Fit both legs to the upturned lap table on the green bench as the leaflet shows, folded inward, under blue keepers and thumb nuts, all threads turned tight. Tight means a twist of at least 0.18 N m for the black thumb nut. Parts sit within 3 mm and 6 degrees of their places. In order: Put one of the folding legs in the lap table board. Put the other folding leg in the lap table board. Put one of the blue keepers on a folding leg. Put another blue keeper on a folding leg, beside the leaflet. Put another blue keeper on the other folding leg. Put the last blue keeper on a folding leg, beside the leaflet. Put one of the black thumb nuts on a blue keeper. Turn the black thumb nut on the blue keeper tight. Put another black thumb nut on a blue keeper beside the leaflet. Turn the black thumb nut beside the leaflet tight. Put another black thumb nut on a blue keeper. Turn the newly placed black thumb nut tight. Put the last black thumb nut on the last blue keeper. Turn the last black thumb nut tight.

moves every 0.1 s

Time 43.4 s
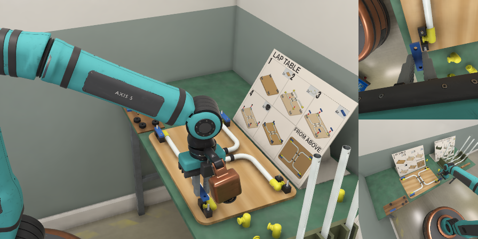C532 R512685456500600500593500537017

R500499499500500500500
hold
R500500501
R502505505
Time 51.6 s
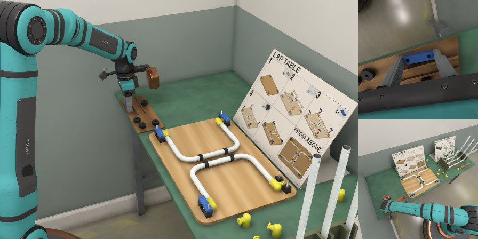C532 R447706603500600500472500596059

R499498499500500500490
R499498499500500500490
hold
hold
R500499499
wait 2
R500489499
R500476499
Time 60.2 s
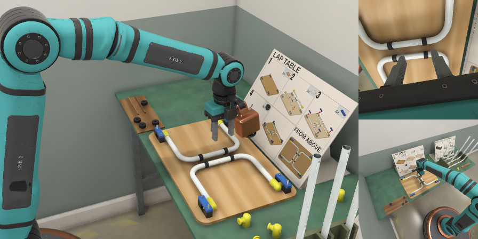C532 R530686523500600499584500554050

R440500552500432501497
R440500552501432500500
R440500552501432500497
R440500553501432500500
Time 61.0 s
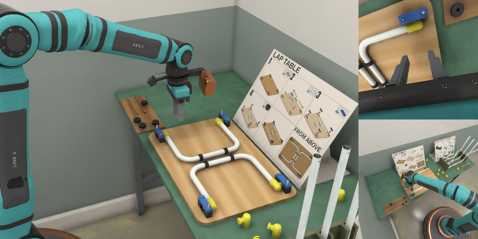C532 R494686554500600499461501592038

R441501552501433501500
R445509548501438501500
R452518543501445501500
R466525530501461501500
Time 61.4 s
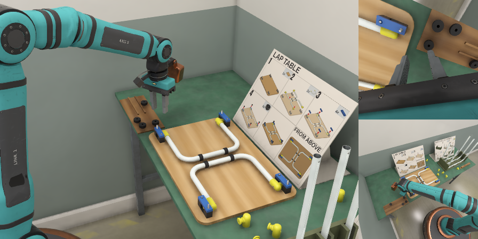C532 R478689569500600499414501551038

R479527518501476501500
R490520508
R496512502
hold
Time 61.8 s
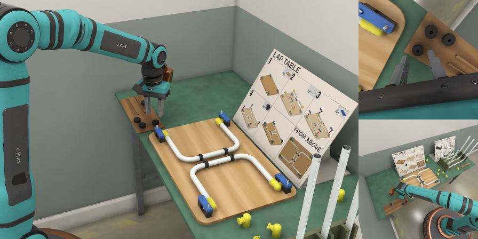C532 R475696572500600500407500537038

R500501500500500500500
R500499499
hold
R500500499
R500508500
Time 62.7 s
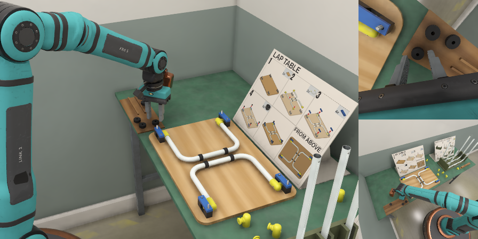C532 R475701573500600500407500537038

hold
hold
R500500499501500500462
hold
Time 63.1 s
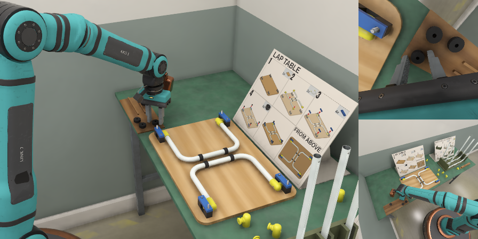C532 R475704572500600500407500538026

hold
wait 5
R500499498
hold
hold
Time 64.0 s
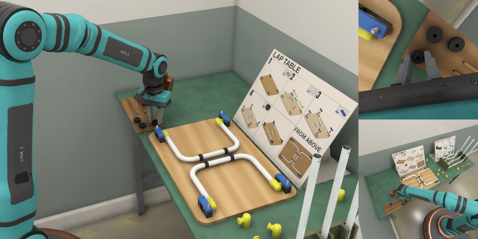C532 R475705572500600500407499537025

R500492498
R500482498
R500465498
R500452496500498499500
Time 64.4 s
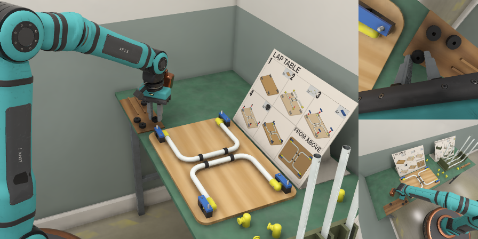C532 R475699572500600500407499537025

R501447483499486499500
R503451469499473500500
R505463457499463500500
R505477453500460500500
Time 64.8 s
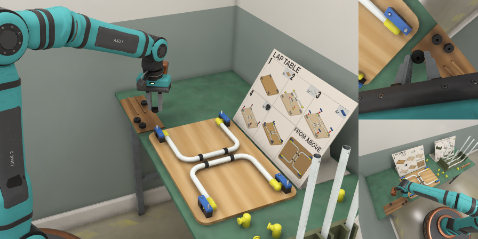C532 R476686564500600500401500513025

R504488459500465500500
R503493468500473500500
R502496480499483500500
hold
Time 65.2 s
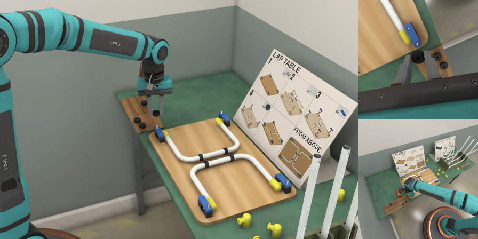C532 R477684555500600500401500485025

R500498495
hold
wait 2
R500505499
R500512498
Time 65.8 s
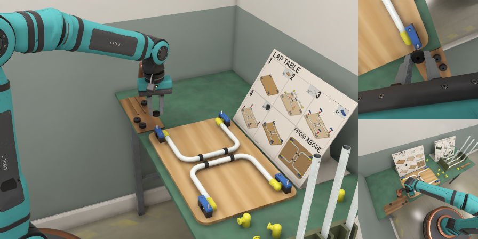C532 R477684554500600500401500483025

R501520498
R501524498
R500523498
R500518498
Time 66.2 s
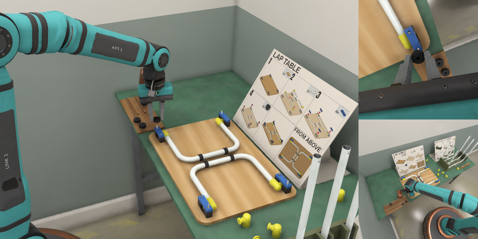C532 R478690554500600499401500483025

hold
R499505499
hold
R499500499
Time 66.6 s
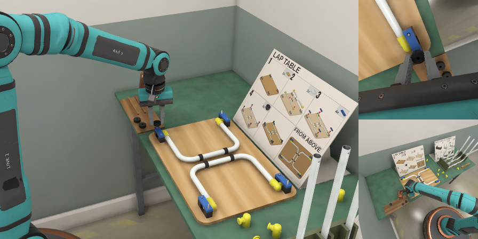C532 R478693554500600500401500483025

hold
hold
R500502499
R500504499501503500500
R500504499501522500500
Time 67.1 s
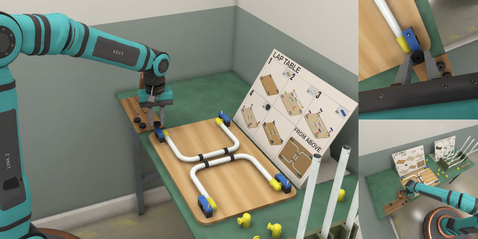C532 R478694554500600500401500484025

R500502499501544500500
R500500499500562500500
R501500499500572500500
R501500499501576500500
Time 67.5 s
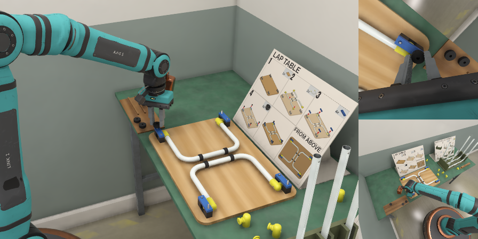C532 R478695553500600500409500542025

R501500499501579500500
R501500499501581500500
R501500499501581500500
R501500499500581500500
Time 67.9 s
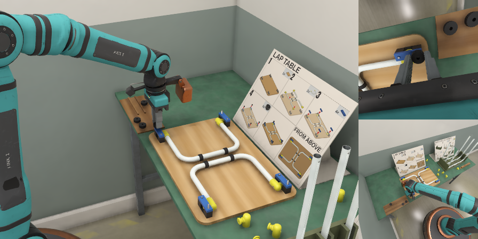C532 R478695553500600500470500595025

R500500499500580500500
R500500499500579500500
R500500499500578499500
R500500498500578499500
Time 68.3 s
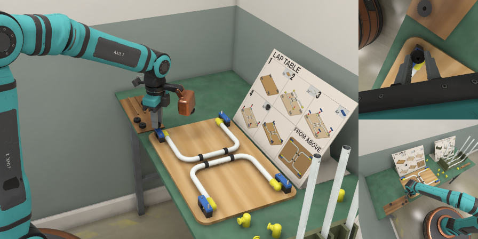C532 R478695553500600500548500587025

R500500498500578499500
R500500498501578500500
R500500498501578500500
R500499499501578500500
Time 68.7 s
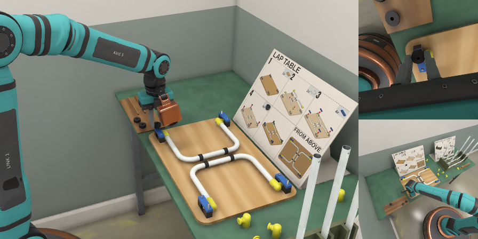C532 R478695553500600500597500526025

R500499499500578500500
R500499499500570500500
R500499499500549500500
hold
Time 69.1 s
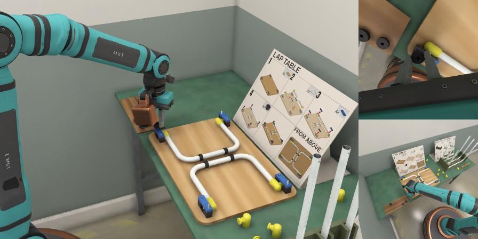C532 R478695553500600500592500460025

hold
hold
hold
hold
R500499499
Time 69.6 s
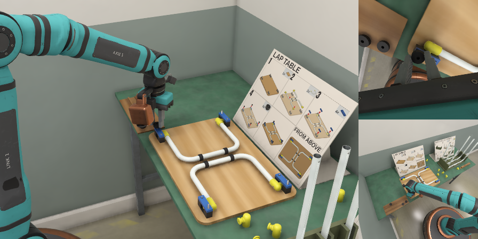C532 R478695553500600500589500455025

hold
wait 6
R500499499500478499510
R500500499500456499508
R500500499500436500500
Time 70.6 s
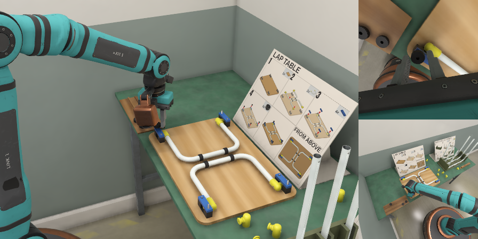C532 R478695553500600500597500476033

R500499499499426500500
R500499499499423500500
R500499499500422499500
R499499499500422500500
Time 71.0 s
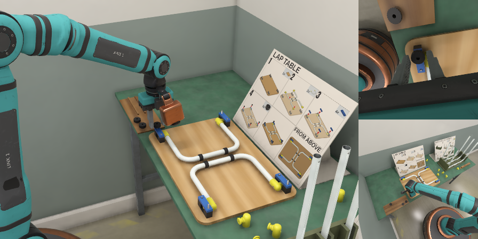C532 R478695553500600500585500552033

R499499499500422500500
R499499499500421500500
R500499499500421500500
R500499499500421500500
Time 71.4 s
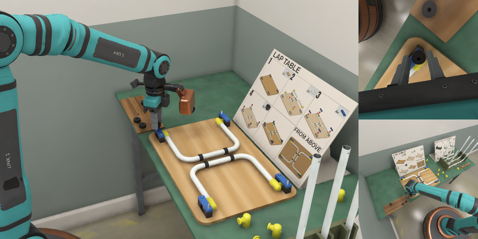C532 R478695553500600500521501598033

R500499499500422500500
R500499499500422500500
R499499499501422500500
R499499499501422500500
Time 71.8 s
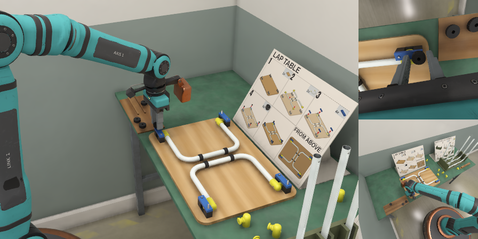C532 R478695553500600499444500583033

R499499499501422500500
R500499500500421500500
R500499500500421500500
R500499500500421500500
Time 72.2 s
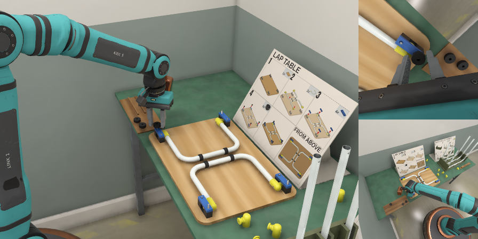C532 R478696553500600500401500517033

R500499499500422500500
R500499499500422500500
R500500499500422500500
R500500499500422500500
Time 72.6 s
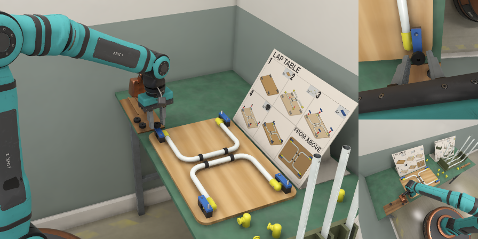C532 R478696553500600500419500441033

R500500499499422500500
R500499499499421500500
R500499500499421500500
R499499500499421500500
